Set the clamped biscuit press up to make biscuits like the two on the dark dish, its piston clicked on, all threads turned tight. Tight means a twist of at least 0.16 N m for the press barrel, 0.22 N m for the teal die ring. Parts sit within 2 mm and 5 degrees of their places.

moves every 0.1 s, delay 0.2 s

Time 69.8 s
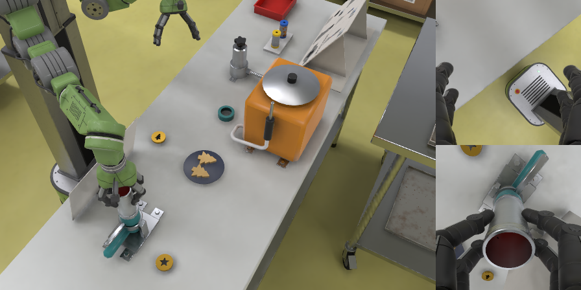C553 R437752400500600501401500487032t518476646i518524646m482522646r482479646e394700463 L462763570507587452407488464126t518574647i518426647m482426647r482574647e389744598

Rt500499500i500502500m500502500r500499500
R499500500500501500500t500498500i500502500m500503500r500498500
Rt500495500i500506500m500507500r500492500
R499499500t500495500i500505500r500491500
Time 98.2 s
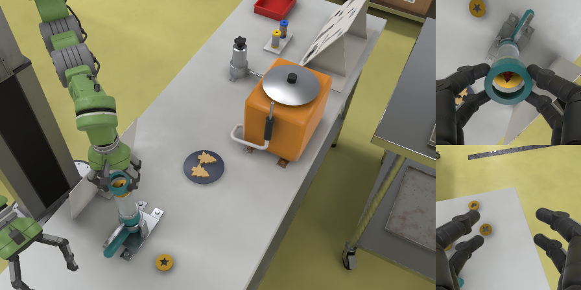C553 R413729337559562448434501425066t518459647i518541647m482541647r482459646e335726425 L437732399500600500400500498042t519529646i518471646m482472646r482528646e407697465

hold
hold
L501499503
L501499504
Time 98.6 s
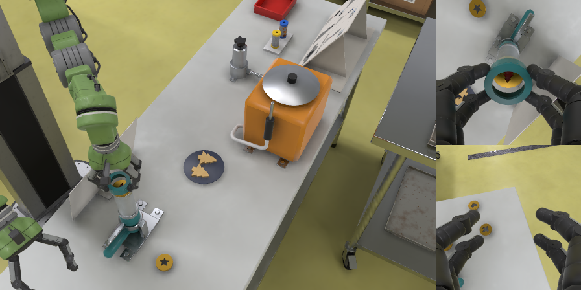C553 R413729336559562448433501425066t518459647i518541647m482541647r482459646e335726425 L437732399500600500400500499042t519529646i518471646m482472646r482528646e407697465

hold
hold
hold
L499500502
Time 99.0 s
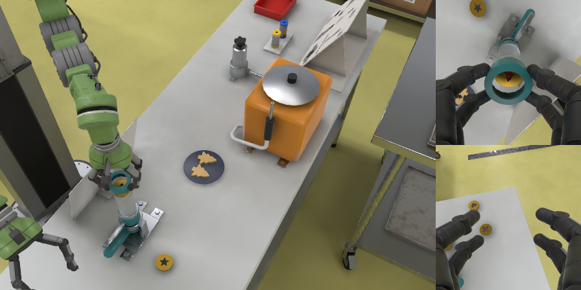C553 R413729337559562448434501425066t518459647i518541647m482541647r482459646e335726425 L438732399500600500400500499042t519529646i518471646m482472646r482528646e407697465

L499501502
L499502502
L499503503
L499504503
L499504502
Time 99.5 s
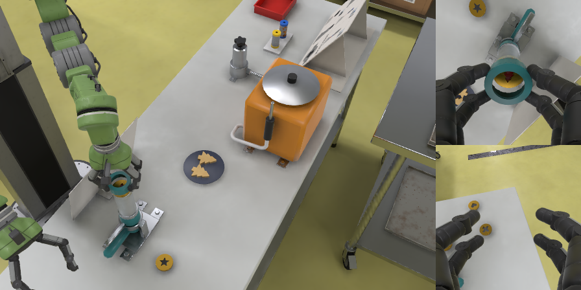C553 R413729336559562448433501425066t518459647i518541647m482541647r482459646e335726425 L437733400500600500400500499042t519529646i518471646m482472646r482528646e407698465

L500504502
L500504502
L500505502
L500504502
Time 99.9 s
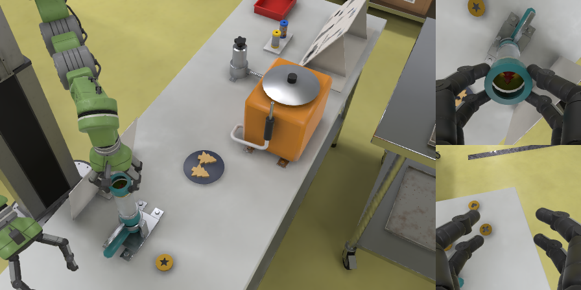C553 R413729336559562448434501425066t518459647i518541647m482541647r482459646e335726425 L437736400500600500400500499042t519529646i518471646m482472646r482528646e407700465

L500504502
L499504502
L499504502
hold
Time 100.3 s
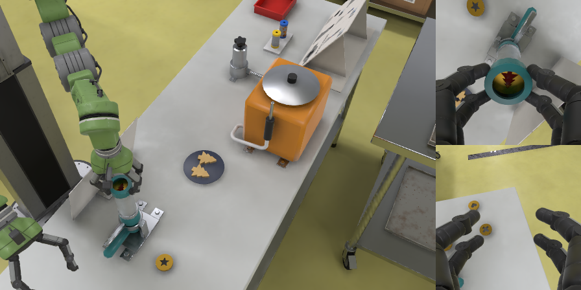C553 R413729336559562448433501425066t518459647i518541647m482541647r482459646e335726425 L437738400500600500400500499042t519529646i518471646m482472646r482528646e407702465

hold
L500501502500523500500i501519494m501517495r501483495
L500501502500546500500t499488497i501519495m501516496r501484496
L500501502501556500500t499489497i501518495m501515496r501485496
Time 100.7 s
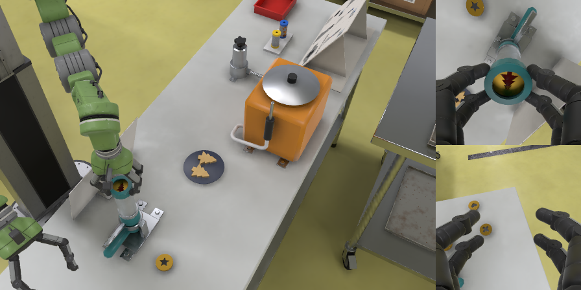C553 R413729337559562448434501425066t518459647i518541647m482541647r482459646e335726425 L438738400500600500401500511042t519529646i518471646m482472646r482528646e407702466

L500501501501557500500i501518495m501515496r501485496
L500501501500556500500i501517495m501515496r501485496
L500501502500556500500t500489497i501517495m501514496r501485496
L500501502500556500500i501517495m501514496r501485496
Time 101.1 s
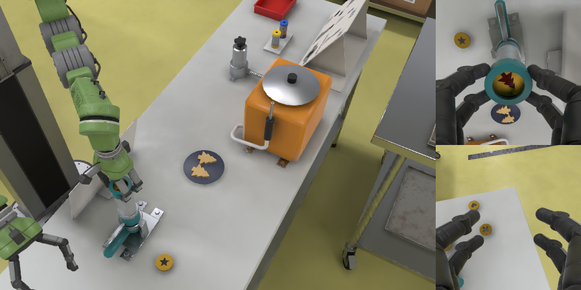C553 R413729337559562448434501425066t518459647i518541647m482541647r482459646e335726425 L438738400500600500441500580042t518529646i518471646m482472646r482528646e406699467

L500501501500556500500i501517495m501514496r501486496
L500500501500556500500
L499500501500556500500
L499501501500556500500e500496500
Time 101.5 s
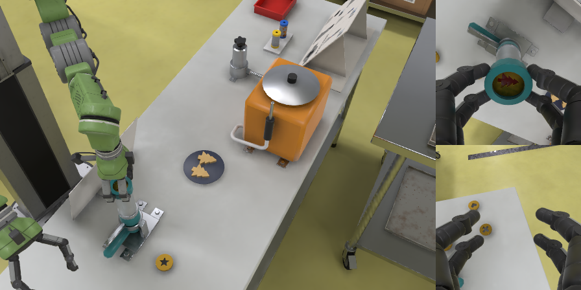C553 R413729336559562448434501425066t518459647i518541647m482541647r482459646e335726425 L438738399500600500519500598042t519529646i518471646m482472646r482528646e406695467

Re500497500 L499501502500556500500e501501499
L499500502501556500500i501516496m501513497r501486497
L499500501501556500500i501516496m501514497r501486497e500498500
L499500502500556500500i501516496m501514497r501486497e501502500
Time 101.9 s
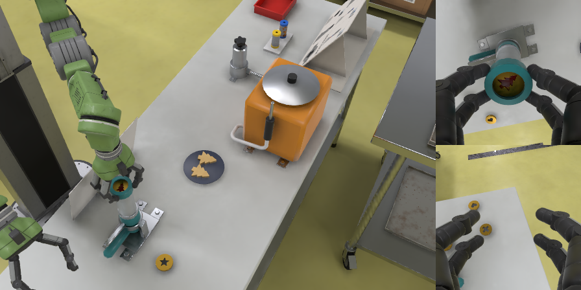C553 R413729336559561448433501425066t518459647i518541647m482541647r482459646e334725425 L438739399500600500586499552042t519529646i518471646m482472646r482528646e405693468

L499500502500556500500i501516496m501513497r501486497e501502500
L499501502500556500500i501516495m501513496r501485496e501501499
L499501502500556500500i501516495m501514496r501485496e501501500
L499500502500556500500i501516496m501513497r501486497e501501500
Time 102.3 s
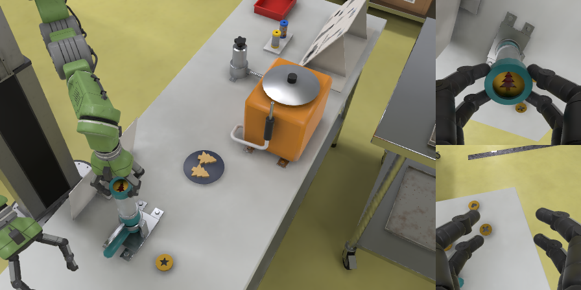C553 R413729336559562448434501425066t518459647i518541647m482541647r482459646e335726425 L437739399501600500596499472042t519529646i518471646m482472646r482528646e405693468

L500500502500556500500i501516496m501513497r501486496e501501499
L500500502501556500500i501516496m501513497r501486496e501500499
L500500502501556500500i501516496m501514497r501486496e501501499
L500500502500556500500i501516496m501514497r501486497e501501500
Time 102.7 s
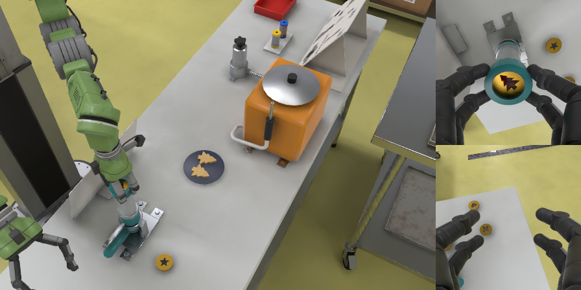C553 R413729337559562448433501425066t518459647i518541647m482541647r482459646e335726425 L437739399501600500544500410042t519529646i518471646m482472646r482528646e405693468

L500500502500556500500i501517496m501514497r501486497e501500500
L500501502500556500500i501517496m501514497r501486497e501500500
L500501502500556500500i501517495m501514496r501486496e501501500
L500500502501556500500i501517495m501514496r501486496e501502499
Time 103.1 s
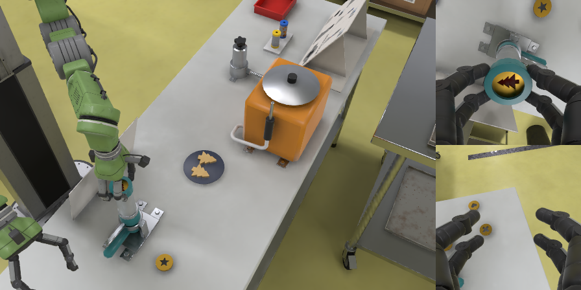C553 R413729337559562448433501425066t518459647i518541647m482541647r482459646e335725425 L437739399501600500463500407042t519529646i518470646m482472646r482528646e405693468

L500500502501556500500i501517496m501514497r501486497
Re501499499 L500500502500556500500i501517496m501514497r501486497e501499500
L500500502500553500500t499490498i501517496m501514497r501486497
L500500502500537500500i501517495m501514496r501486496
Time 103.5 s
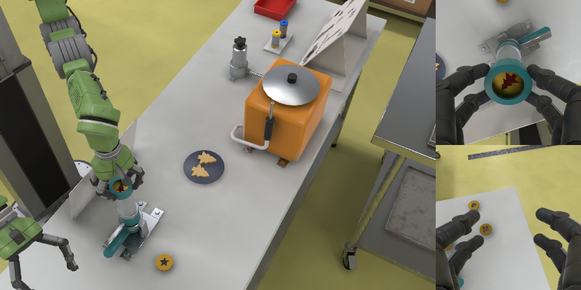C553 R413729336559562448434501425066t518459647i518541647m482541647r482459646e335726425 L437739400501600500407501464042t519529646i518470646m482472646r482528646e405693468

L500500502500520500500i501517495m501514496r501486496
L500500502500508500500i501517495m501514496r501486496
Li501517495m501514496r501486496
Li501517496m501514497r501486497
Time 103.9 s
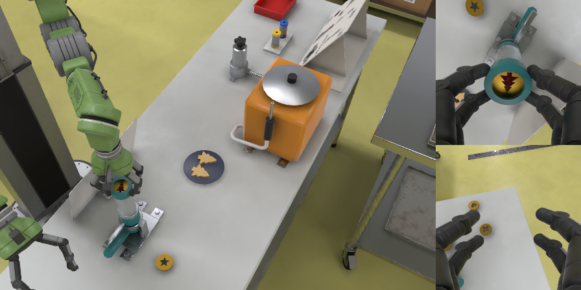C553 R413729336559562448433501425066t518459647i518541647m482541647r482459646e335726425 L437739400500600500400500501042t518529646i518470646m482472646r482528646e405691469

Li501517496m501514497r501486497
Lt500492498i501513497m501511497r501490497
Lt500497499i500504499m500504499r500496499
Lt500501500i500499500m500499500r500501500
Lt500501500i500499500m500499500r500501500
Lt500502500i500499500m500498500r500502500
Lt500502500i500498500m500498500r500502500
Lt500504500i500496500m500496500r500504500
Li500496500m500497500
Li500498500m500497500r500503500
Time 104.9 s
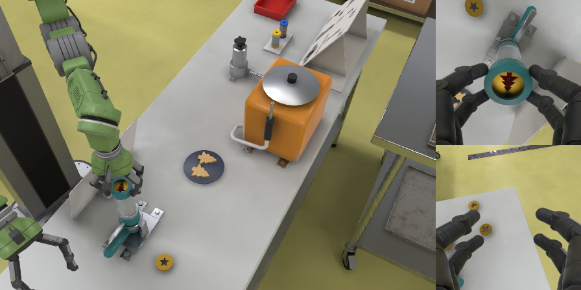C553 R413729336559562448433501425066t518459647i518541647m482541647r482459646e335726425 L437739400501600500400501501048t518532646i518468646m482469646r482531646e405691469

Lr500502500
L500499502500497500500m500498500
L500499501500477500500r500502500
L500499501500456500500
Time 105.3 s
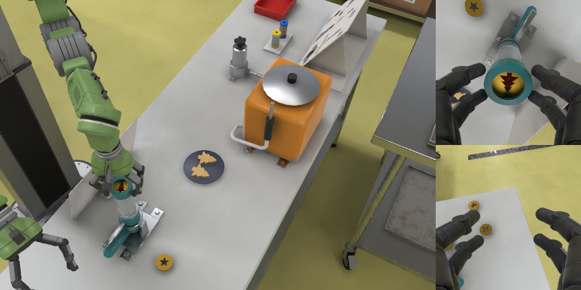C553 R413729336559562448434501425066t518459647i518541647m482541647r482459646e335726425 L437739400501600500400501499054t518535646i518465646m482465646r482534646e405691469

L499500502499447500500r500501501
L499500502499445499500
L500499502500444499500
L500499502500444500500
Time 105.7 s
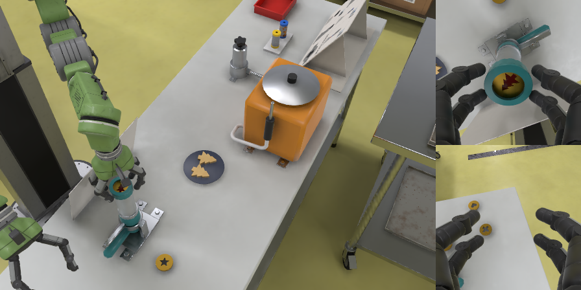C553 R413730336559562448433501425066t518459647i518541647m482541647r482459646e335726425 L437739400501600500425501433054t518535646i518465646m482465646r482536647e405696468

L500499502499445500500e502504498
L500500501499445500500e501500499
L500499501500444500500
L499500502500444500500e501502497
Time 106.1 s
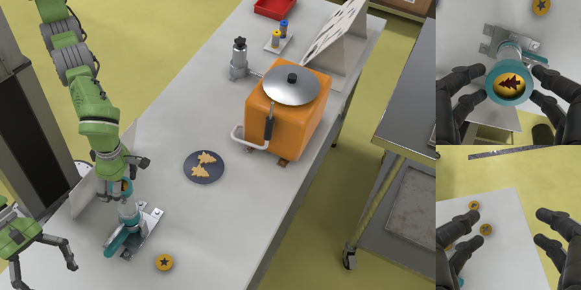C553 R413729336559562448433501425066t518459647i518541647m482541647r482459646e334725425 L438739399501600500498500400054t518535646i518465646m482465646r482536647e406698467

L500499502500444499500e500499499
L499499502499445500500e500499499
L499499502499445500500e501501498
L500499502500444500500e501501498
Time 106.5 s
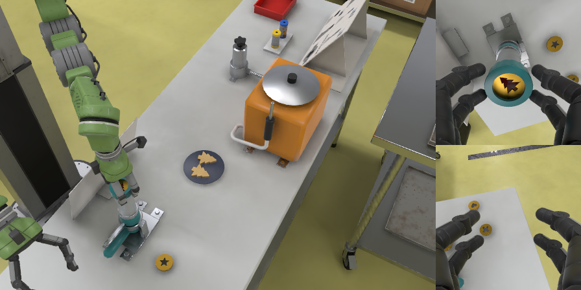C553 R413729336559562448433501425066t518459647i518541647m482541647r482459646e334725425 L437739400501600500572500431054t518535646i518465646m482465646r482536647e406699467

L500499502500444500500e501499497
L500499501500444500500e501498498
L500499501499444500500e501498499
L500499502499445500500e501500499
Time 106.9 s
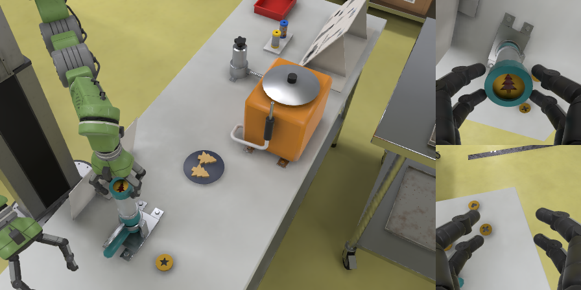C553 R413729336559562448433501425066t518459647i518541647m482541647r482459646e334725425 L438739399501600500600499507054t518535646i518465646m482465646r482536647e406699467

L500499502500445500500e501500499
L500500502500444500500e501500498
L499499502499444500500e500500498
L499499502499445500500e500501499
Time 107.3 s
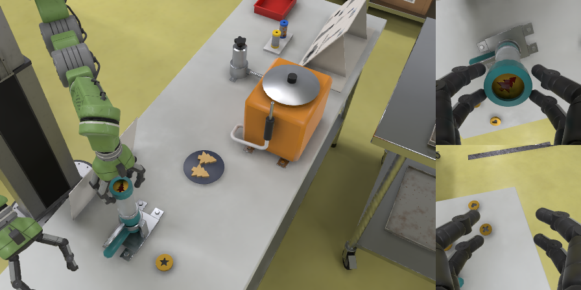C553 R413729337559562448433501425066t518459647i518541647m482541647r482459646e334725425 L438739399500600500563499578054t518535646i518465646m482465646r482536647e406699467

L500499502500445500500e501500498
L500499502500444500500e501499498
L500499502500444500500e502499499
L500499502499444499500e500500498
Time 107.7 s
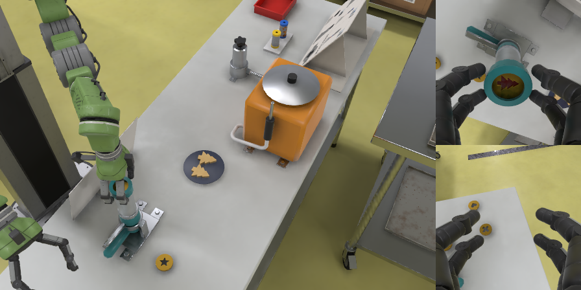C553 R413729336559562448434501425066t518459647i518541647m482541647r482459646e334725425 L438739399500600500485500599054t518535646i518465646m482465646r482536647e406699467

L500499502499444499500e501501500
L499499501499445500500
L499499501499445500500
L500500502500448500500
